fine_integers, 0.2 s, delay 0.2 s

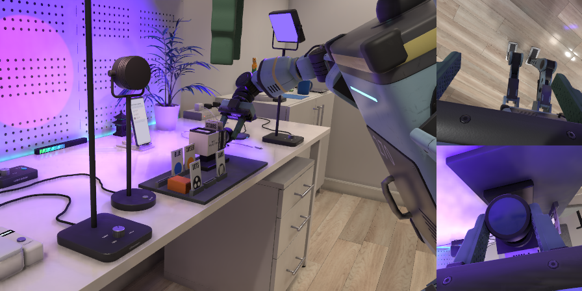R 434 -622 84, 28 64 -71, -92 40 1, 48. L 377 220 369, 0 0 -100, 0 -100 0, 110. Base. Camera 341 666 380, 9 -96 -25, -99 -10 5
43444,-62153,8387,-13310,20441,5526,4811,37706,22006,36902,-31409,-8,-7,11000,0,0,0

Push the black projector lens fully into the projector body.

43664,-61886,8562,-13298,20205,5659,3829,37740,22092,36873,-31418,-8,-3,11000,-7,-10,-1
